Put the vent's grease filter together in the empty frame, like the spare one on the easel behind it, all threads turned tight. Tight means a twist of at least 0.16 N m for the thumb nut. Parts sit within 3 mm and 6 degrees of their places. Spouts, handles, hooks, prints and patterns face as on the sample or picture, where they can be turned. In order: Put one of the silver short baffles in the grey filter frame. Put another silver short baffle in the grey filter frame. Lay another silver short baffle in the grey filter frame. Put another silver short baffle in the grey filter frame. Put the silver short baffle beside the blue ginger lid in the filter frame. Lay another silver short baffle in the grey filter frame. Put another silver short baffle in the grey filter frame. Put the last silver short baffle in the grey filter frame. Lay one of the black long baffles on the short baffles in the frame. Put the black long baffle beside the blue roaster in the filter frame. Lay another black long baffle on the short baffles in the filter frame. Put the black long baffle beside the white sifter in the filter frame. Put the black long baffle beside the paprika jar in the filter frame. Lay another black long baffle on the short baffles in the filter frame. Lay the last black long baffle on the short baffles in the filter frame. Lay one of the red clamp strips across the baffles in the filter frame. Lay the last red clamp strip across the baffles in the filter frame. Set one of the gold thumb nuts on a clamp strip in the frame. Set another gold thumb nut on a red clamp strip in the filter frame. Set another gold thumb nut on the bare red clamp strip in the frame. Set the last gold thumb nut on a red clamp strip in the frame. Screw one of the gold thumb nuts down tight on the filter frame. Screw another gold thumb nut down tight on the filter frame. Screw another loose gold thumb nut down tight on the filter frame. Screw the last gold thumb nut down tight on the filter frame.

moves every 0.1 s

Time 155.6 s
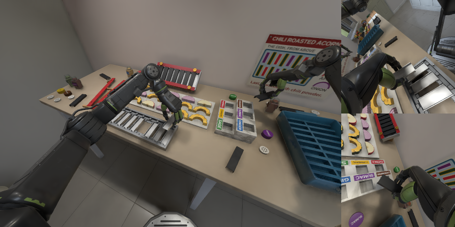C544 R611589374500600500460501592027t515525624i524567625m506567625r490543556l478542551e615562282 L495607349500600500415500552027t515474624i523432625m507432625r490457555l478458551e432578310 E500544

R440493478500489500500 L444497509500495499500
R439494478500489501500 L443501509500495500500
R439496478500489501500 L446508509500495500500
R439497478500489501500e500502500 L453515508500496500500
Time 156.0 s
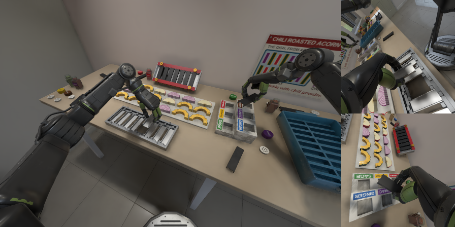C544 R585587364501600500445500584027t515525624i524567625m506567625r490543556l478542551e619565278 L472609353501600500411501545027t515474624i523432625m507432625r490457555l478458551e417578306 E500544

R439497479500489501500e497502504 L466520505500497501500
R439498479500489501500e494501509 L478521502500498501500
R439501479500489501500 L489519500
R440504479500489500500 L496513499
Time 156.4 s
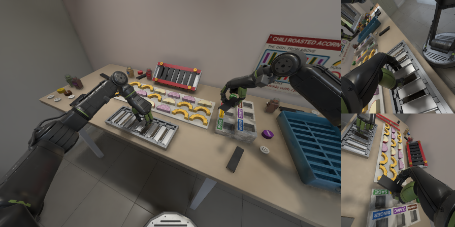C544 R559588355500600501432500573027t515525624i524567625m506567625r490543556l478542551e617565280 L464618355500600500410500543027t515474624i523432625m507432625r490457555l478458551e412581303 E500544

R441507478499489500500 L499506499
R441511478499489501500
R442516479500489501500 L500499499
R445521480501489500500 L500499499
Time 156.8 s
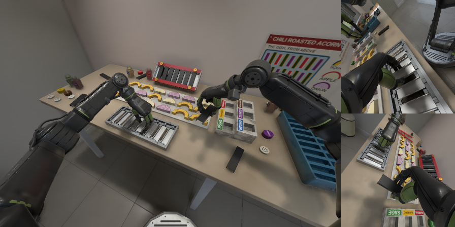C544 R533594346500600500421500561027t515525624i524567625m506567625r490543556l478542551e610569288 L464619355500600500410500543027t515474624i523432625m507432625r490457555l478458551e412582302 E500544

R449527482500490500500
R456532484500492501500e481516513
R468533487500494501500
R480530491
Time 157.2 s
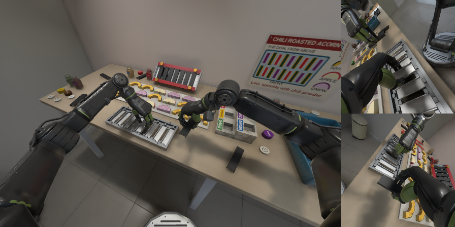C544 R517609340500600500414500552027t515525624i524567625m506567625r490543556l478542551e603576293 L464619355500600500410500543027t515474624i523432625m507432625r490457555l478458551e412582302 E500544

R490523495500498500500
R496515497
R499507498
R500501499
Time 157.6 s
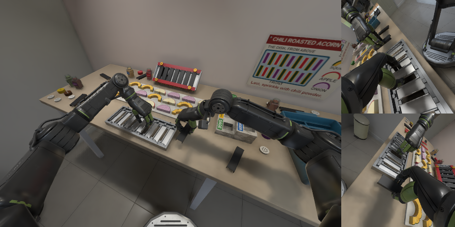C544 R515615340500600500414500550027t515525624i524567625m506567625r490543556l478542551e601580293 L464619355500600500410500543027t515474624i523432625m507432625r490457555l478458551e412582302 E500544

hold
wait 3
R501499499
R502499500 L501499499
hold
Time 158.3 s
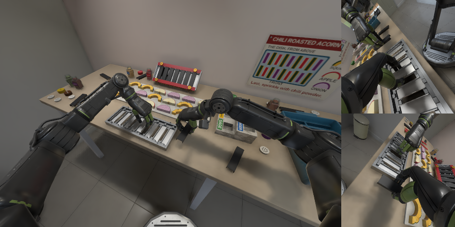C544 R515615340500600500414500551027t515525624i524567625m506567625r490543556l478542551e601580293 L464619355500600500410500543027t515474624i523432625m507432625r490457555l478458551e412582302 E500544

R500499499
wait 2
L500500499498500501500
L501503500495500503500
L501505500495500503500
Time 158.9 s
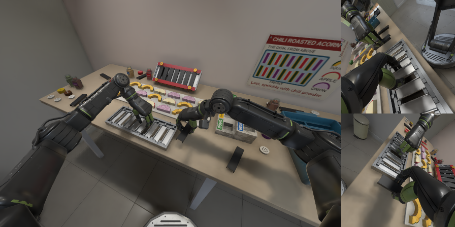C544 R515615340500600500414500551027t515525624i524567625m506567625r490543556l478542551e601580293 L464620355498600496410500543027t515474624i523432625m507432625r490457555l478458551e415582304 E500544

L500507499
L500506499
L501503500
L501501500502500500500
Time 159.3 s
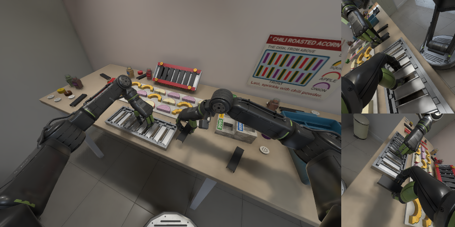C544 R515615340500600500414500551027t515525624i524567625m506567625r490543556l478542551e601580293 L464623355497600494410500543027t515474624i523432625m507432625r490457555l478458551e416582304 E500544

L499501498505500498500
L498501497506500497500
L499501497
L499501497501500499500
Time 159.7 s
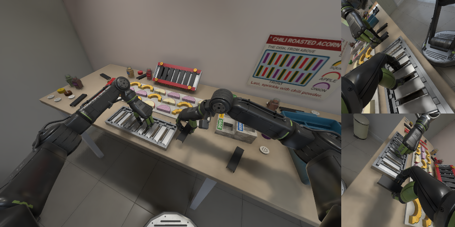C544 R515615340500600500414500551027t515525624i524567625m506567625r490543556l478542551e601580293 L464624355499600501410499543027t515474624i523432625m507432625r490457555l478458551e413584302 E500544

hold
L501499499
Rm500493497
Li500505499m499506499
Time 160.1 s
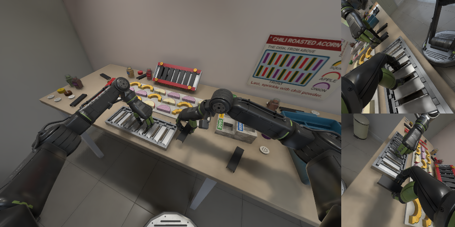C544 R515615340500600500414500551027t515525624i524567625m506567625r490543556l478542551e601580293 L464624355500600501410500543027t515474624i523432625m507433625r490457555l478458551e413585302 E500544

L500499499t500493499i500502500m500503500
Lt500501500i500499500m501500500
L500498499t500502500i500498500m500498500
L500497499t500502500i500498500
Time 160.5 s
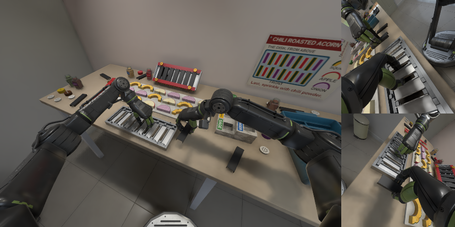C544 R515615340500600500414500551027t515525624i524567625m506567625r490543556l478542551e601580293 L464624355500600501410500543030t515476625i524430625m507431625r490457555l478458551e413584302 E500544

R494495500 L499490499m500498500
R485489501501499500500 L499479499i500501500
R472488503501497500500 L495466497500498500500t500506500i500496500m500495500r500501502l500501501e492484502
R457491505500496500500 L489453495500493500500t500505500r500502506l501502505
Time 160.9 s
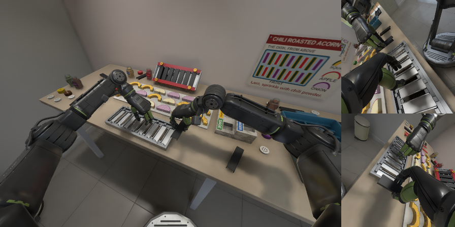C544 R506611341500600500412500548027t515525624i524567625m506567625r490543556l478542551e596579297 L462612354499600501409499541037t515480625i524428625m507427625r490458557l478459552e411580302 E500544

R453497504500496500500 L478455490500487500500i500496500m500496500r500501504l500501504
R459502503501496501500 L468469485500481500500i500498500r500501507l501502504
R472506502501497501500 L466485483500478500500m500499500r500501505l501502503
R486509500 L470496485500480500500r500501504l501501503
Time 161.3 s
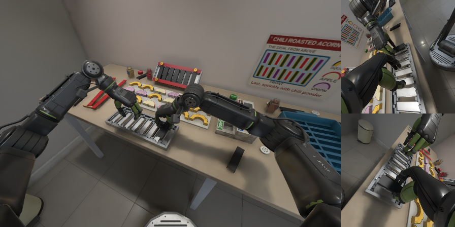C544 R491613343500600500410500543027t515525624i524567625m506567625r490543556l478542551e582581305 L450601348499600501401499514042t515482625i524425625m507425625r490460564l479462557e397577294 E500544

R497507500e496501501 L479502489500486500500r500500502
R501503500500500500500 L488504492500491500500
R502500500 L494503496500495500500l500500501
hold
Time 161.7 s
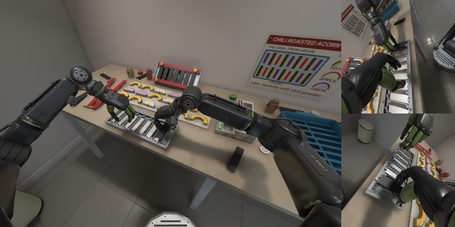C544 R490615343500600500410500543027t515525624i524567625m506567625r490543556l478542551e581581305 L444603346499600501400499501042t515482625i524425625m507425625r490459566l479461559e388579287 E500544

hold
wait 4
R502499499 L502499499
hold
hold
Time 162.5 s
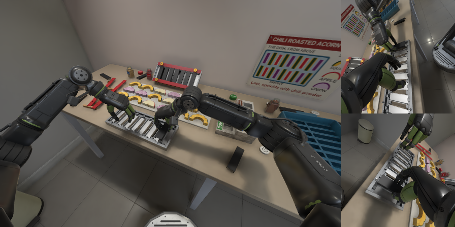C544 R490615343500600500410500543027t515525624i524567625m506567625r490543556l478542551e581581305 L445603346499600501400499502042t515482625i524425625m507425625r490459566l479462559e389579287 E500544

hold
R500501499496499500500
R498503499492498500500
R498505500494499500500
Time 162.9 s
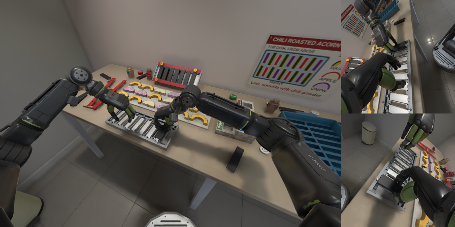C544 R490616343500600493409503542027t515525624i524567625m506567625r490543556l478542551e580581305 L445603346499600501400499502042t515482625i524425625m507425625r490459566l479462559e389579287 E500544

R500506499
R501506498
R501505499
R502503500
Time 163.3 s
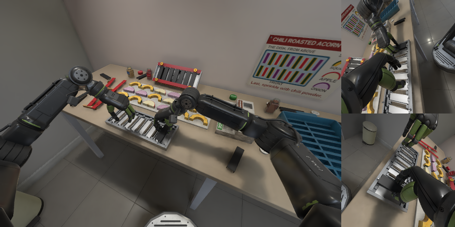C544 R490619343500600493409503542027t515525624i524567625m506567625r490543556l478542551e579583305 L445603346499600501400499502042t515482625i524425625m507425625r490459566l479462559e389579287 E500544

R502502501
R501505500503500499500
R500508498505500498500t502515496m499492498
R501508497504500498500
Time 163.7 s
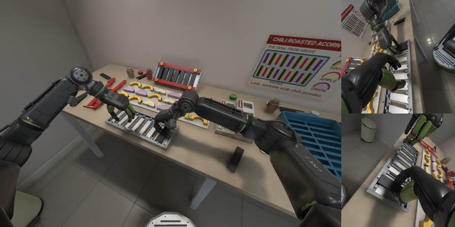C544 R490622343502600497409503542027t516525624i524568625m506567625r490543556l478542551e579584305 L445603346499600501400499502042t515482625i524425625m507425625r490459566l479462559e389579287 E500544

R501505498502500499500
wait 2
R500500499t501511497i499496499m500494498
Rt500504500i500499500m500498500
R500498499t500499500i500501500m500501500
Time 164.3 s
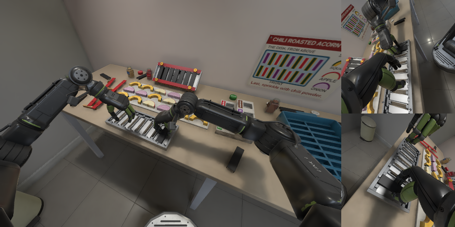C544 R490623344503600498409503542028t515525624i524568625m506567625r490543556l478542551e579584305 L445603346499600501400499502042t515482625i524425625m507425625r490459566l479462559e389579287 E500544

R500495499t500497500i500504500m500504500
R500484499
R501472499t500500499i500501500m500501500
R502465499t500496500i500504500m500505500r500499502l500499501
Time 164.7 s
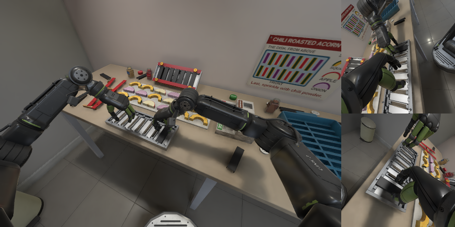C544 R490617343503600498409503542034t515522624i524571625m506570625r490543556l478542551e579582306 L445603346499600501400499502042t515482625i524425625m507425625r490459566l479462559e389579287 E500544

R502462499r500498506l501498505
R502470499r500498504l501499504
R501480499r500497504l501499506
R501490499r500499505
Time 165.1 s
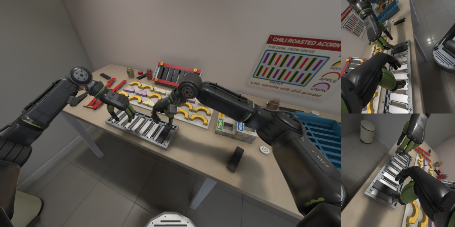C544 R490604343503600498409503542041t515519624i524575625m506575625r490540561l479540556e578575308 L445603346499600501400499502042t515482625i524425625m507425625r490459566l479462559e389579287 E500544

Rl500499504
R501499499r500501503l500500502
hold
B500499500
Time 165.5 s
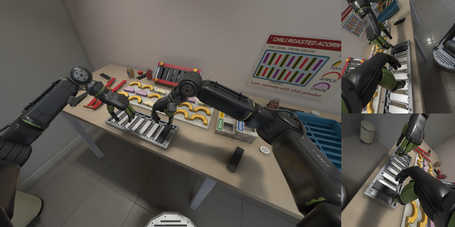C544 R490604343503600498409503542042t515518624i524575625m506575625r490540566l479539560e578575308 L445603346499600501400499502042t515482625i524425625m507425625r490459566l479462559e389579287 E500544

B500492496
B499478489
B498463481
B498452476
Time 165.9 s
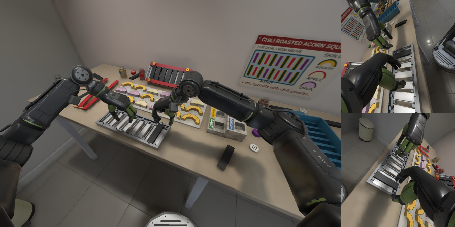C544 R492604343503600498409504542042t515518624i524575625m506575625r490540566l479539560e578575308 L447604346500600501400500502042t515482625i524425625m507425625r490459566l479462559e388579286 E500544

B498446473
B498447473
B498453476
B498465482
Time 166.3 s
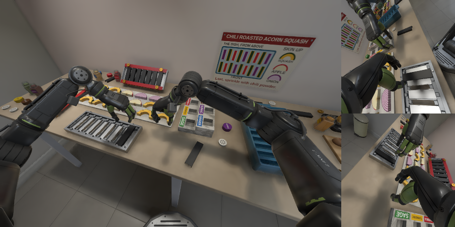C544 R489604343502600498409503542042t515518624i524575625m506575625r490540566l479539560e573575308 L444603346499600501400499502042t515482625i524425625m507425625r490459566l479462559e384579286 E500544

B499480490
B500492496
B501494497
B503485492
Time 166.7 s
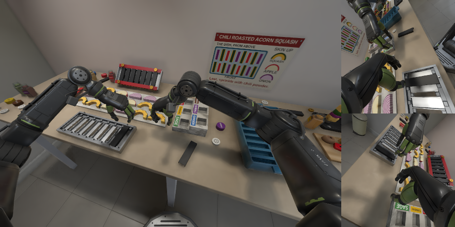C544 R490604343503600498409504542042t515518624i524575625m506575625r490540566l479539560e578575308 L445604346500600501400500501042t515482625i524425625m507425625r490459566l479462559e389579286 E500544

B505473487
B506463483
B507454479
B508447475
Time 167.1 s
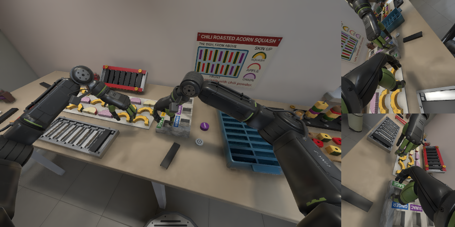C544 R491604343503600498409503542042t515518624i524575625m506575625r490540566l479539560e576575307 L446603346499600501400499502042t515482625i524425625m507425625r490459566l479462559e386579286 E500544

B509442473
B509439471
B509437470
B509436470
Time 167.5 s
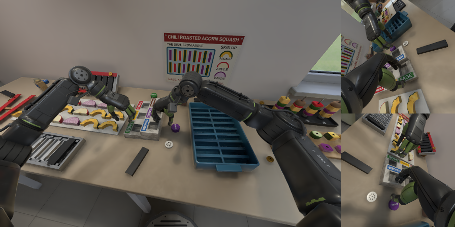C544 R490604343503600498409504542042t515518624i524575625m506575625r490540566l479539560e574575308 L445603346500600501400500502042t515482625i524425625m507425625r490459566l479462559e385579285 E500544

B509436470
B509439471
B509443473
B508449476
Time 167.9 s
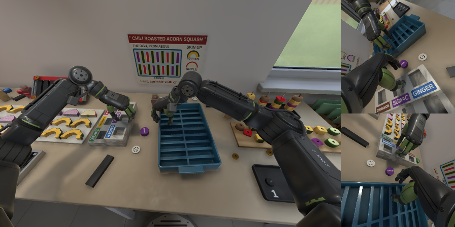C544 R489604343503600498409503542042t515518624i524575625m506575625r490540566l479539560e574575308 L444603346499600501400499502042t515482625i524425625m507425625r490459566l479462559e384579285 E500544

B507456479
L498499498500500500500 B506463482
B504472487
B503482492
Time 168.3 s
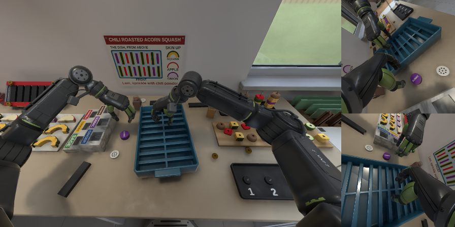C544 R489604343502600498409503542042t515518624i524575625m506575625r490540566l479539560e575575307 L444603346499600501400499502042t515482625i524425625m507425625r490459566l479462559e386579286 E500544

B502492496
hold
hold
hold
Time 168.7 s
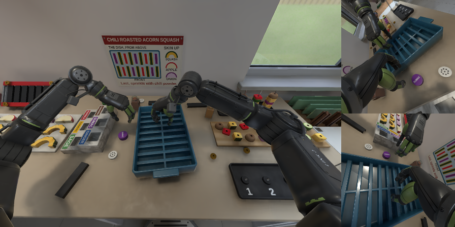C544 R490604343503600498409504542042t515518624i524575625m506575625r490540566l479539560e579575308 L445603346499600501400499502042t515482625i524425625m507425625r490459566l479462559e389579287 E500544

hold
hold
hold
L500499499
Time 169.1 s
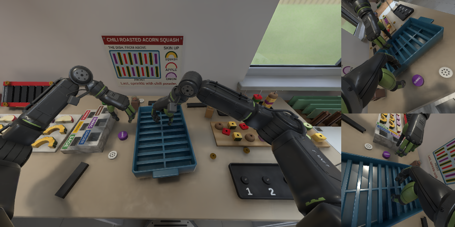C544 R490604343503600498409503542042t515518624i524575625m506575625r490540566l479539560e578575308 L445603346499600501400499502042t515482625i524425625m507425625r490459566l479462559e388579287 E500544

hold
hold
R508494507500504500500 L505494507500494500500
R517489517500510500500 L511489516500486500500
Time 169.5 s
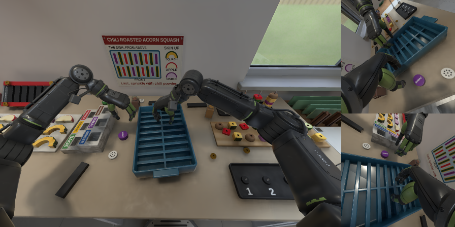C544 R492602346503600498411504546042t515518624i524575625m506575625r490540566l479539560e579575308 L446602349499600501400499495042t515482625i524425625m507425625r490459566l479462559e389579288 E500544

R528489530501517501500 L517488526500478500500
R537491539501522501500 L520491533500473501500
R541494543501525500500 L522494536500470501500
R541496544501526500500 L522495537501469500500
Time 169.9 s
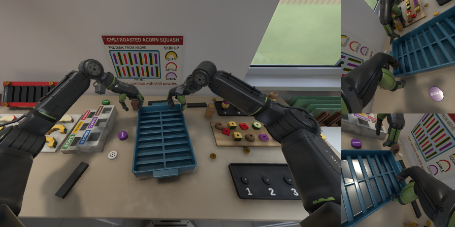C544 R507599363501600498432502573042t515518624i524575625m506575625r490540566l479539560e584572306 L454599363499600499411499455042t515482625i524425625m507425625r490459566l479462559e395577294 E500544

R540498545501526500500 L521497537501469500500
R540500545502525500500 L521498537501468500500
R540505544502525500500 L522500537501468500500
R540510543501525499500e492496504 L522501538501469501500
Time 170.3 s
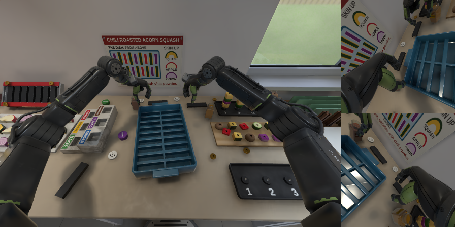C544 R525601383500600498465501594042t515518624i524575625m506575625r490540566l479539560e584570306 L463599380500600499441499419042t515482625i524425625m507425625r490459566l479462559e406574301 E500544

R537517541501523499500e489498504 L522504538501469501500
R533522537502521500500e486502505 L522508537501468500500
R524526526502516499500 L521514535501469500500
R515527517502510499500 L520520534501471501500
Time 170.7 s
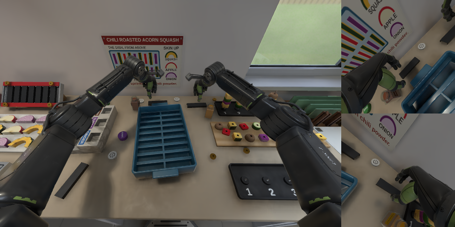C544 R538611398500600499492501600042t515518624i524575625m506575625r490540566l479539560e579571308 L472604397501600499484499401042t515482625i524425625m507425625r490459566l479462559e424571309 E500544

R506522507501505500500 L516526527501476501500
R502516501 L512529519501482501500
R499507499 L506525510501489501500
R498502498 L501518502
